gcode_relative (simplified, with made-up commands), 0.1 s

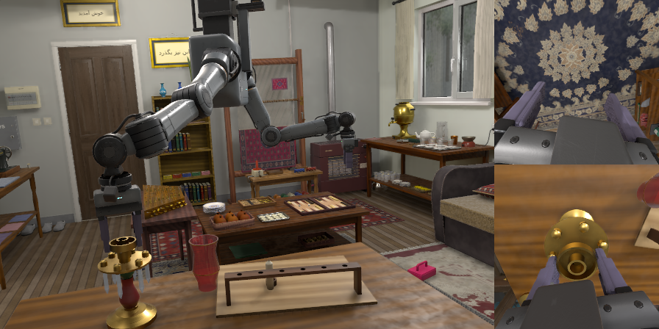R -85 -862 1036, 0 -1 -100, 87 49 -1, 57. L 525 227 995, 0 0 -100, 0 -100 0, 94. Base. Camera 319 -1659 1340, -14 98 -17, 99 13 -6

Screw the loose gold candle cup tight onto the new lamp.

T1 G91 G1 X-0.1 Y0.5 Z0.0 A0.0 B0.0 C-3.4 S47.7
